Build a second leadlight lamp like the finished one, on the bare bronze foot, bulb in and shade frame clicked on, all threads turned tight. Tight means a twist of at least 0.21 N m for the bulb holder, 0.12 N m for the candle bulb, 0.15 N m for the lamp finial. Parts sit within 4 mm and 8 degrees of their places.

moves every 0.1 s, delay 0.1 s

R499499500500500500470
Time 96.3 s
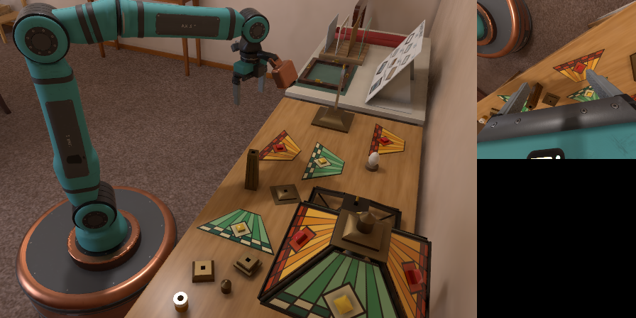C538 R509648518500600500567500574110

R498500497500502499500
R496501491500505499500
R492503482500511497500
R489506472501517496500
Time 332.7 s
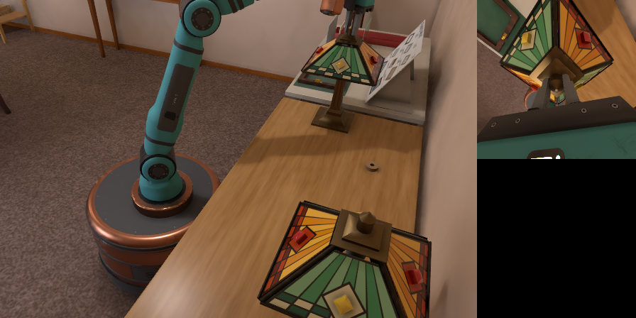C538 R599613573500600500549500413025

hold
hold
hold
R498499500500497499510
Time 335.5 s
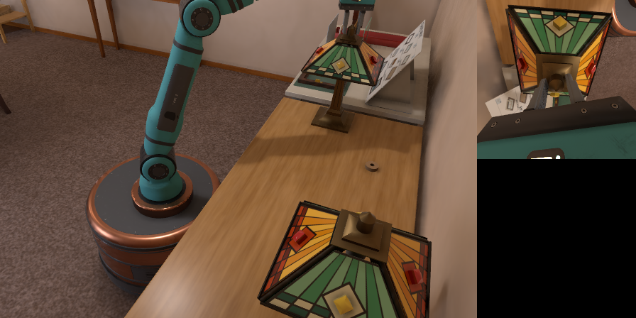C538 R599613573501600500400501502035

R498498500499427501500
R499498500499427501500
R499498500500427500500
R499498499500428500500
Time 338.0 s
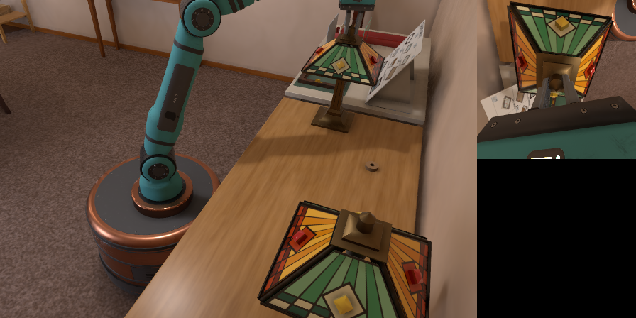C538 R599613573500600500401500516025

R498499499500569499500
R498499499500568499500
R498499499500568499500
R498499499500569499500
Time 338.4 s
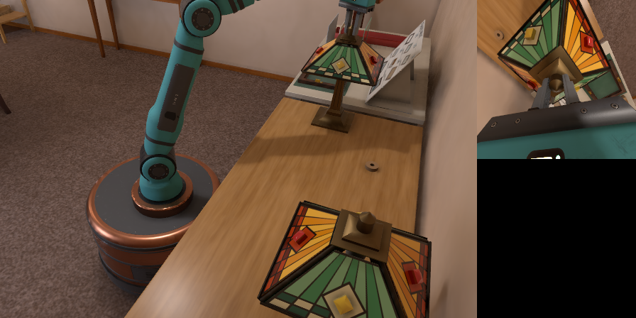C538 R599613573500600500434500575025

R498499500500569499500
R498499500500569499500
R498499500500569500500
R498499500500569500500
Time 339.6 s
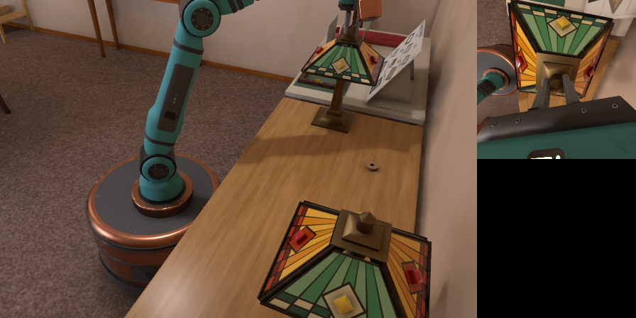C538 R599613572500600500599500486025

R499499500500569499500
R499499500500565499500
R499499500500547499500
R499499500500526499500
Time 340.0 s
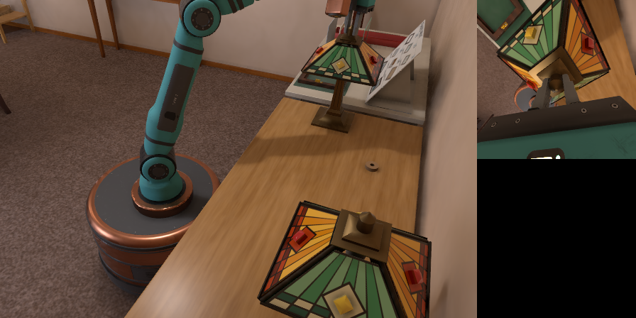C538 R599613572500600500561500421025

hold
hold
hold
hold
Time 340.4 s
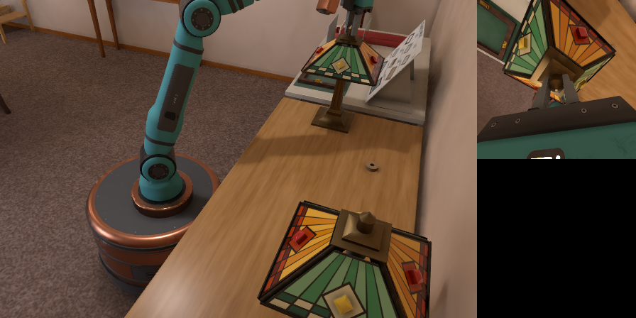C538 R599613572500600500542500409025

R499499500500497499511
R499499500500490500500
R498499500500471500500
R498498500500451500500
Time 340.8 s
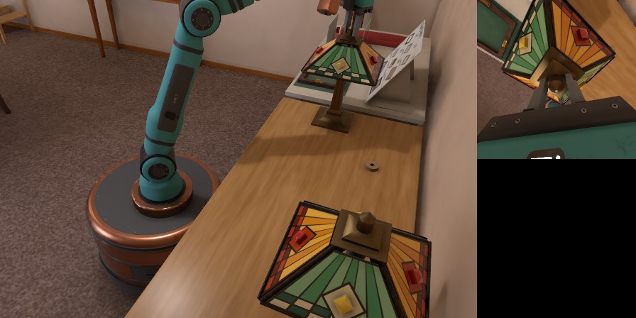C538 R599613573500600500547500412036

R498498500500436500500
R498498500500429499500
R498498500500427499500
R498498500499427499500
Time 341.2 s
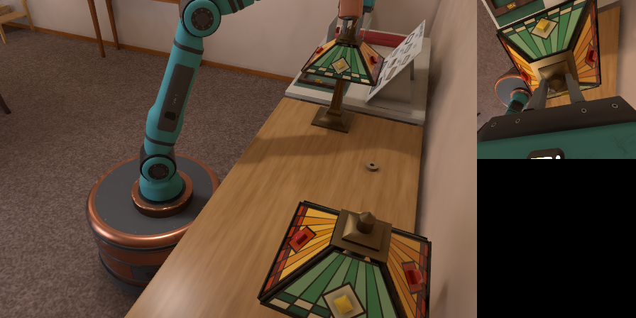C538 R599613573500600500593500462036

R498498500499427500500
R499499500499427500500
R499499500500427500500
R499499499500427500500
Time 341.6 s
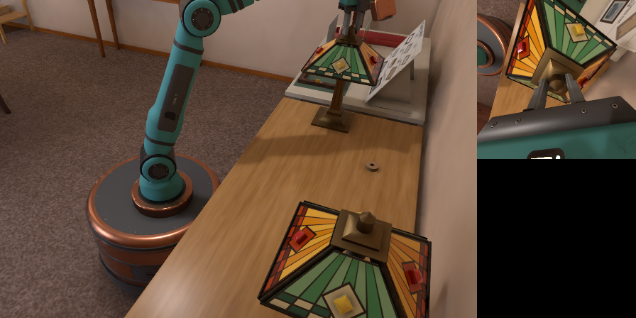C538 R599613573500600500590500543036

R498498499500427500500
R498498500500427499500
R498498500500428499500
R498498500500428500500
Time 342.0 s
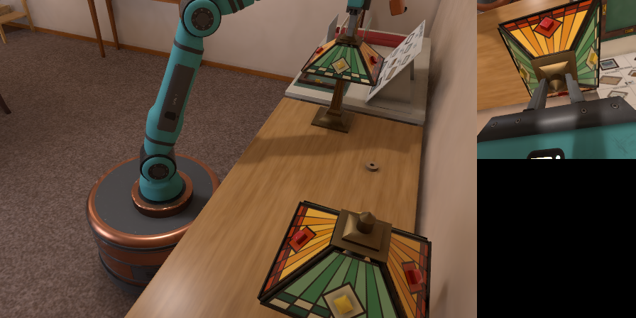C538 R599613572500600500530500595036

R498498500500427500500
R499499500500427500500
R499499500500427500500
R499499500500427500500
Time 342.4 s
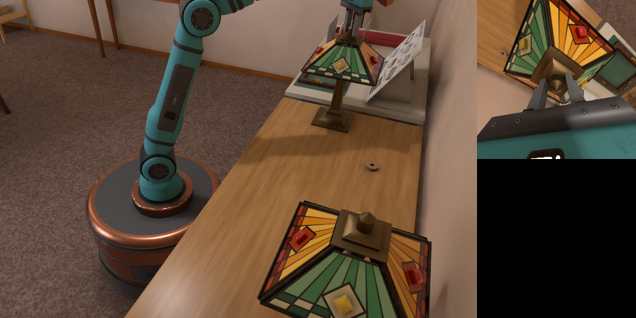C538 R599613573500600500450500587036

R498498500500427500500
R498498500500427500500
R498498500500427500500
R499498500500427501500
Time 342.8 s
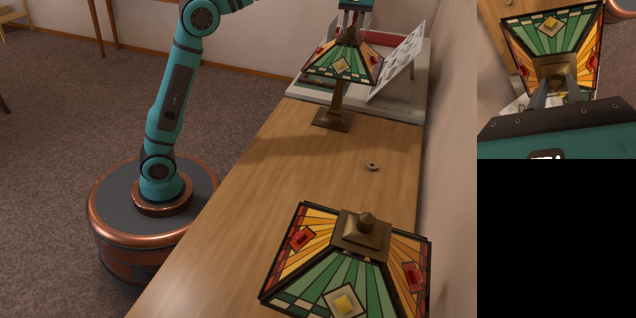C538 R599613573501600500402501522036

R499499500499427501500
R499499500499427501500
R498499500499427500500
R498498500500427500500
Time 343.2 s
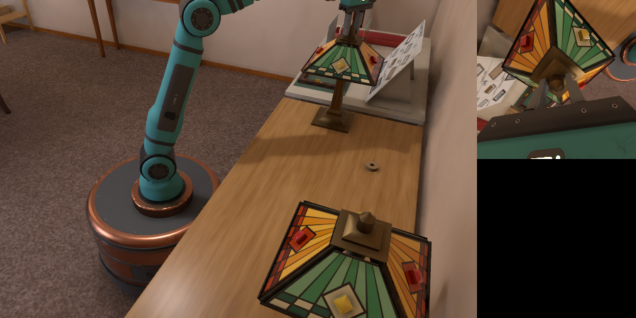C538 R599613573500600500418500443036

R498498500500428500500
R499498500500431500500
R499499500499450500500
hold
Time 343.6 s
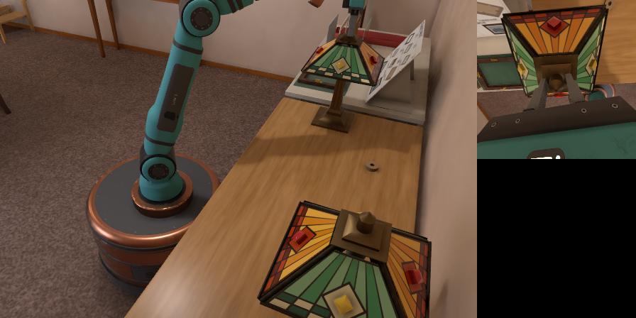C538 R599613573501600501484501401036

R498498500499490500500
R498498500500498500480
hold
hold
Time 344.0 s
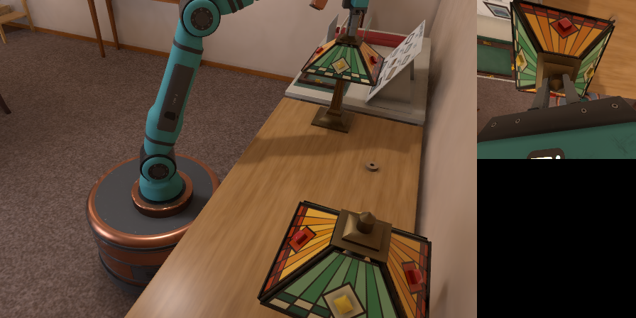C538 R599613573500600500499500400025

hold
R498499500500504500500
R498499500500522500500
R498499500500543500500
R498499500500559500500
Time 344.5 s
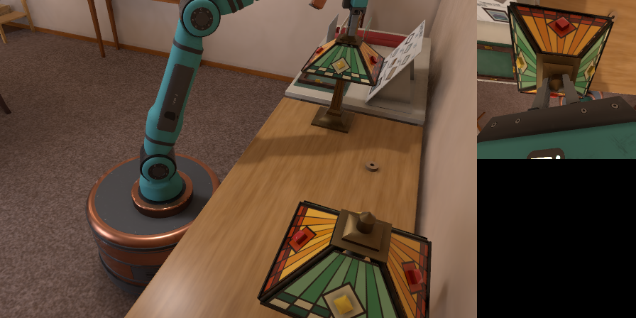C538 R599613573500600500487500401025

R498499500501566500500
R498499499501568500500
R498499499501568500500
R498499500501568500500
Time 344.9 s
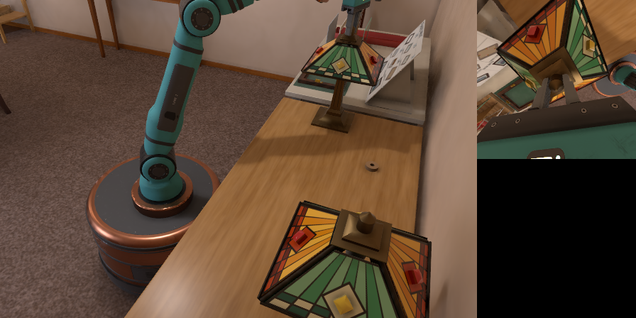C538 R599613573500600500424500435025

R498499500501569499500
R498499500501569499500
R498499500501569499500
R498499500501569499500
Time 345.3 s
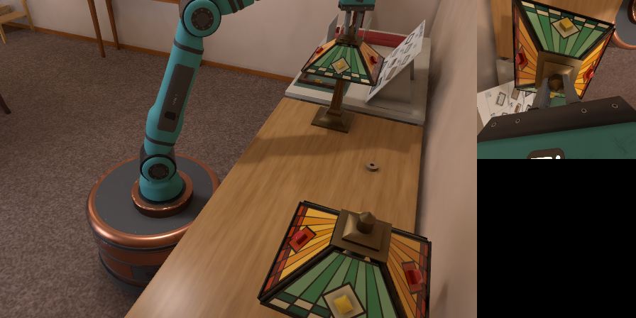C538 R599613573500600500400500507025

R498499500500569499500
R498499500500569499500
R498499499500568499500
R498499499500568499500
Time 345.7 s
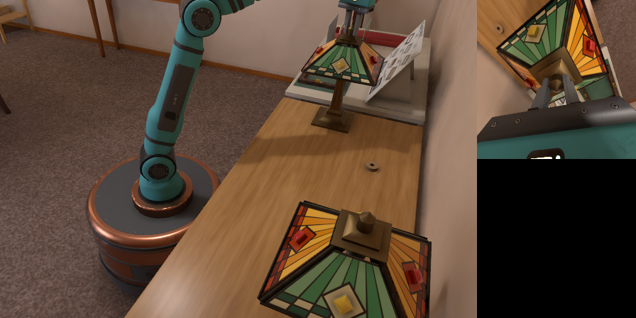C538 R599613573499600500434500575025

R498499499500568499500
R498499500500569499500
R498499500500569499500
R498499500500569499500
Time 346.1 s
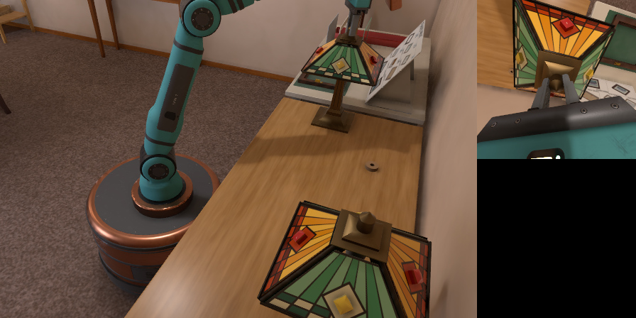C538 R599613573500600500505500600025

R498499500500569499500
R498499500500569500500
R498499500500569500500
R498499500500569500500
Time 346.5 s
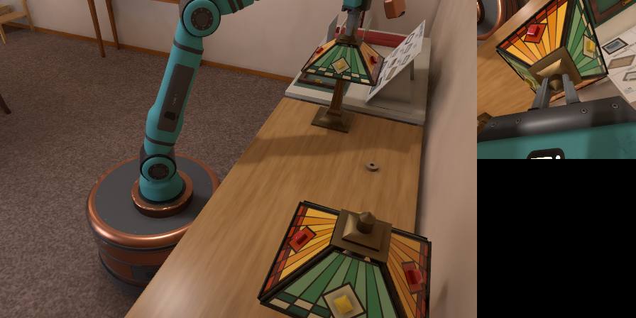C538 R599613573500600500574500567025

R498499500500569500500
R498499500500568500500
R498499500500568500500
R498499500500568500500
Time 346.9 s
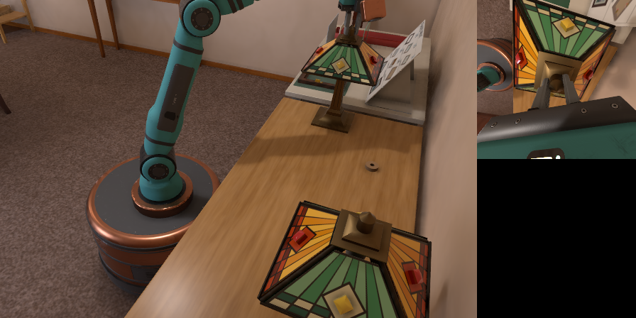C538 R599613573500600500600500496025

R498499500500569500500
R498499500500569500500
R498499500500565499500
R499499499500547499500
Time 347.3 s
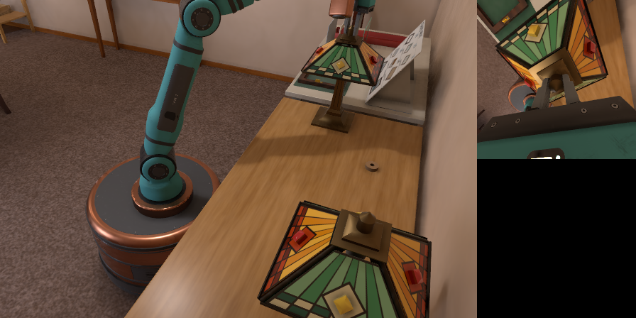C538 R599613573500600500569500427025

R499499499500526500500
R499499499500510500500
hold
R498499500
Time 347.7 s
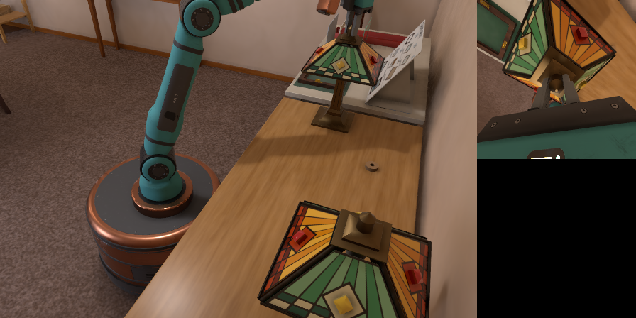C538 R599613573500600500543500410025

hold
R498499500500498500510
R498499500500495500500
R498499500500488500500
R498498500500479499500
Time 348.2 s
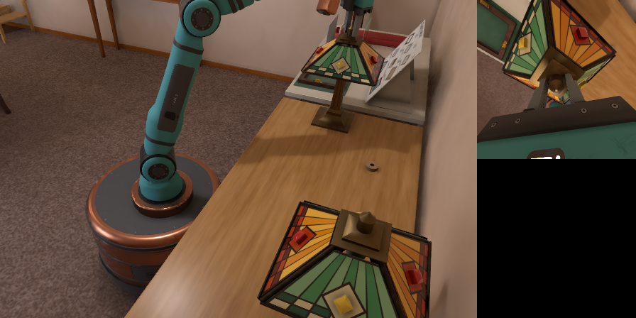C538 R599613572500600500544500410035

R499498500500466499500
R499498500500451500500
R499499500499440500500
R498499500499434500500
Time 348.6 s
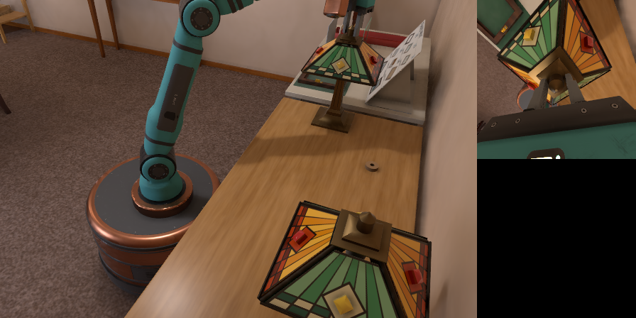C538 R599613572500600500570500429035

R498499500499432500500
R498498500500431500500
R499498500500431500500
R499498500500431500500
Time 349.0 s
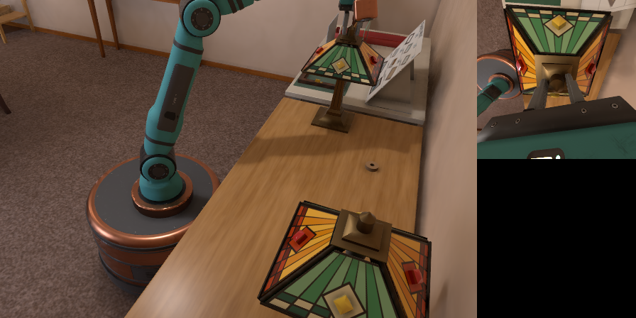C538 R599613572500600500600500496035

R498498500500431499500
R498499500500431499500
R498499500500431499500
R498499500500431500500
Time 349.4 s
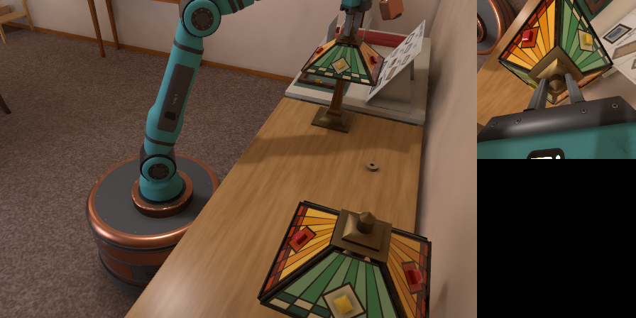C538 R599613573500600500573500568035

R498498500500431500500
R498498500500431500500
R499498500500432500500
R499498500500432500500
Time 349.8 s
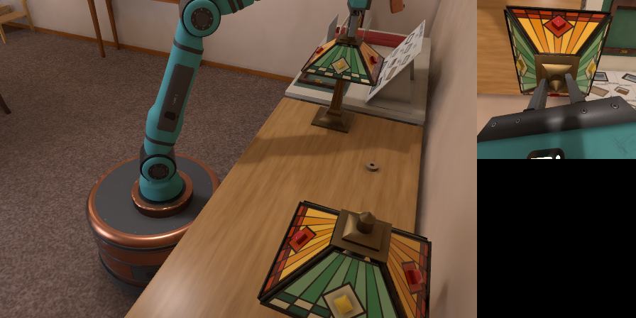C538 R599614573500600500504500600035

R499499500500443500500
R498499500500463500500
hold
hold
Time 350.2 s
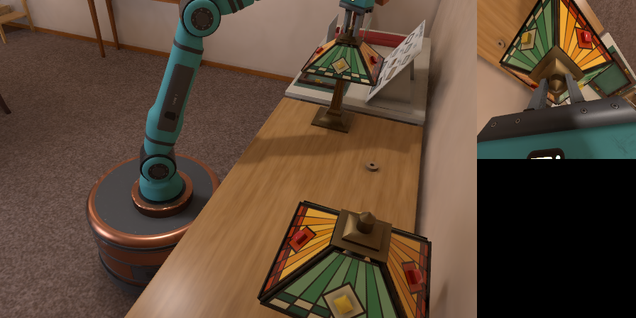C538 R599614573500600500441500581035

R499498500500500500481
hold
hold
hold
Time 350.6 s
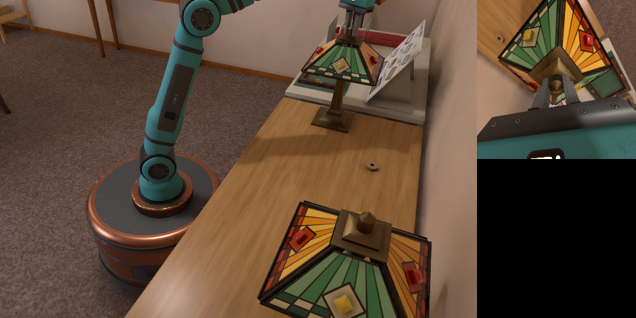C538 R599614573500600500438500579024

R498498500500506499500
R498498500500516499500
R498498500500531499500
R499498500500547499500
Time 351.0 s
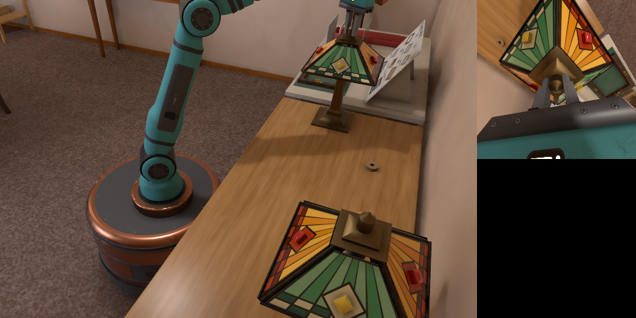C538 R599614573500600500446500584024

R499498500500559499500
R499498500500565499500
R498498500500568499500
R499498500500568499500
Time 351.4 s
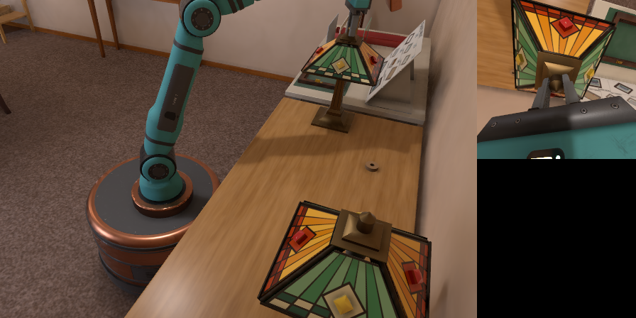C538 R599614573500600500508500600024

R499498500500568499500
R499498500500568499500
R498498500500568499500
R499498500500568499500
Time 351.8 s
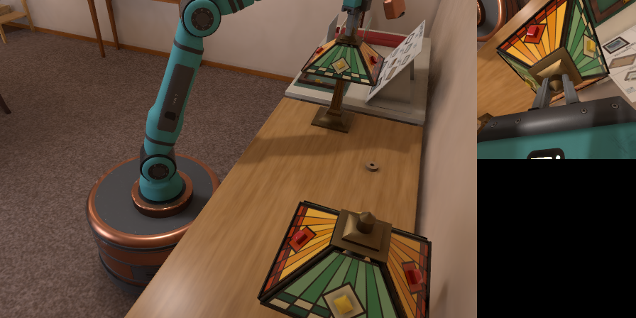C538 R599614573499600500575500566024

R499498500500561499500
R498498500500549499500
R498498500500537499500
R498498499500530499500
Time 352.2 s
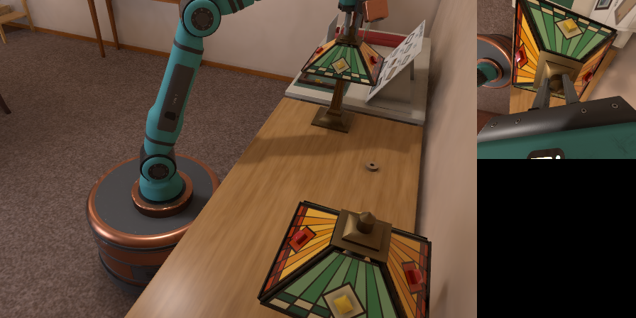C538 R599614573500600500600500506024

R498498499500527499500
R498498499500526499500
R498498500500522499500
hold
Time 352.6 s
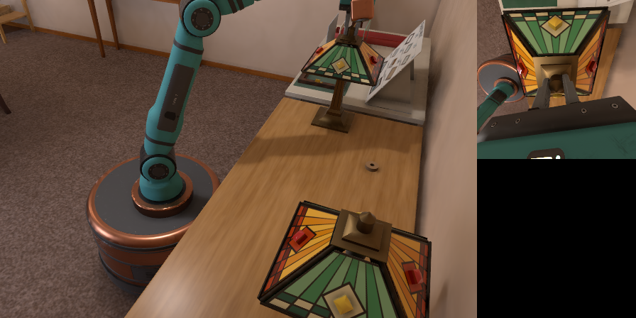C538 R599614573500600500597500475024

hold
hold
hold
hold
R498498499499511499500
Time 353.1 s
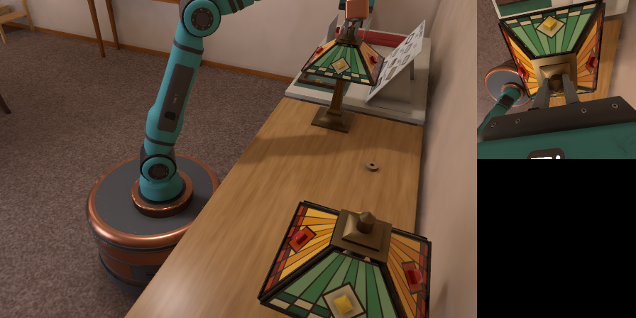C538 R599614573500600500594500467024

R498498499499522499500
R498498499500531499500
R498498499500532499500
R498498500500524499500
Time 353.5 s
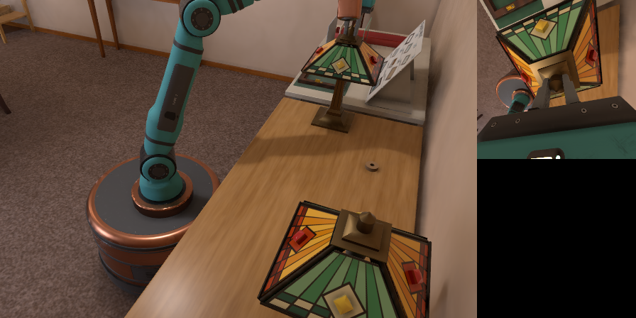C538 R599614573500600500585500447024

hold
R498498500500507500500
hold
hold
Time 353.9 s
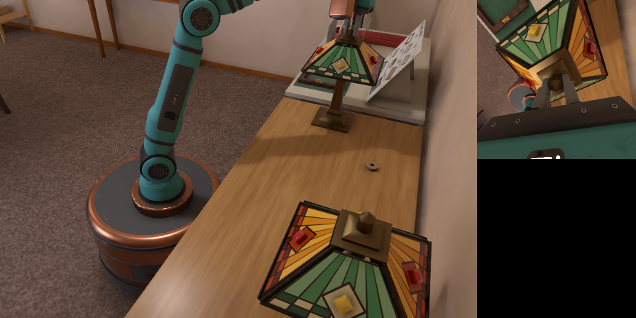C538 R599614573500600500576500435025

hold
R498498500500502500517
hold
hold
hold
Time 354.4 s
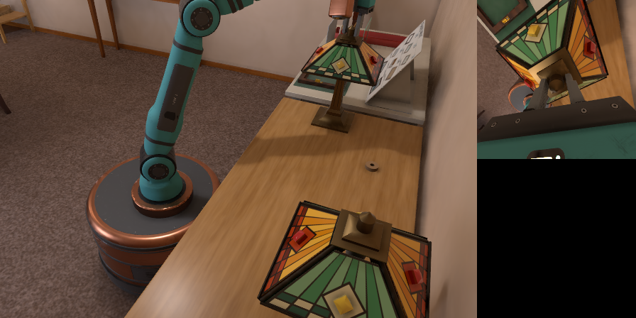C538 R599614573500600500575500434042

R499496500500499500500
R499490500500496500500
R498480499500491500500
R496469499500486500500
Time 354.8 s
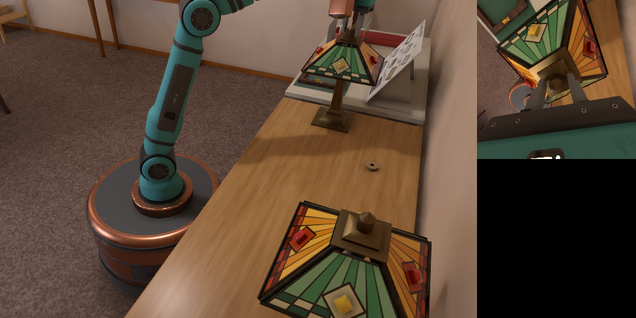C538 R599613573500600500575500434041

R488462498500484500539
R474460496500487500500
R459462493
R448465490
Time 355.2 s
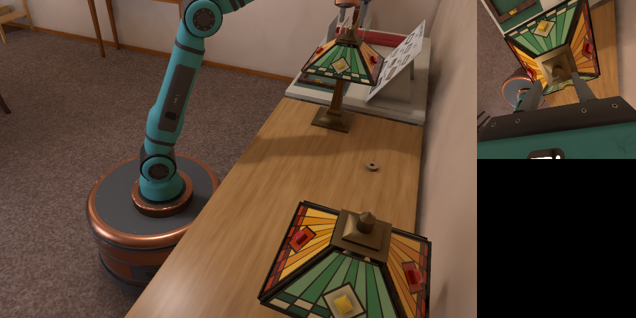C538 R597603572500600500585500447069

R448472490500499499500
R456479492
R470486495
R483492497
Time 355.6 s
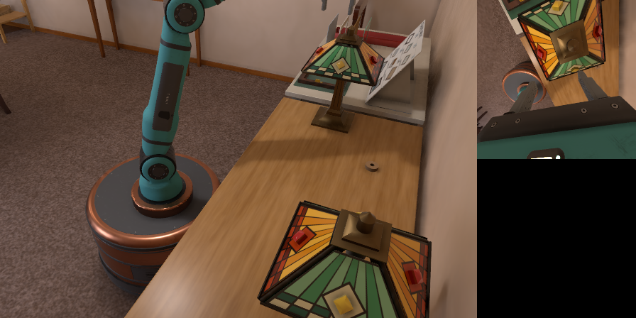C538 R581593569501600500586500449080

hold
hold
hold
hold
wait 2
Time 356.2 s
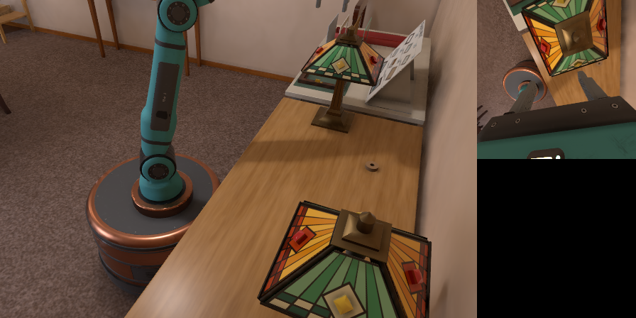C538 R577591568500600500586500449080

R497499499
hold
hold
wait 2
R498498500
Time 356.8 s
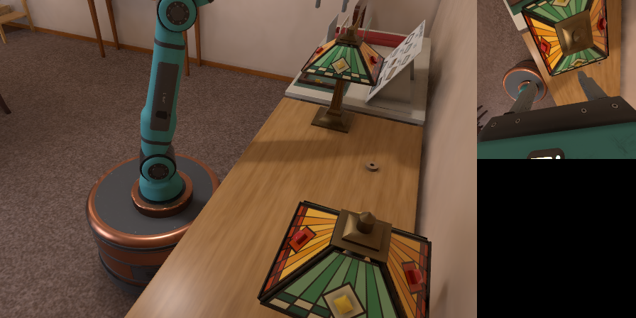C538 R577591568500600500586500449080

hold
hold
hold
hold
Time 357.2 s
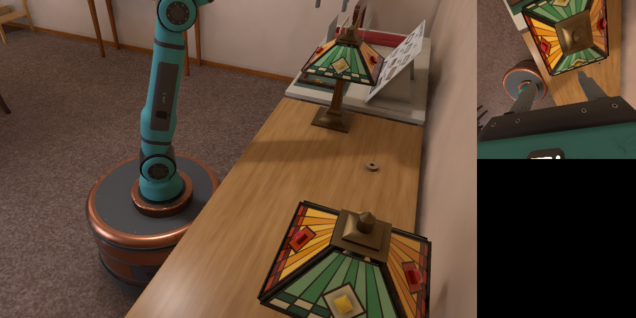C538 R577591568500600500586500449080

hold
hold
hold
hold
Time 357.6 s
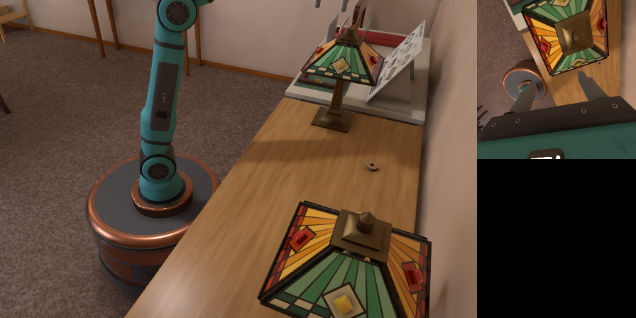C538 R577591568500600500586500449080

done
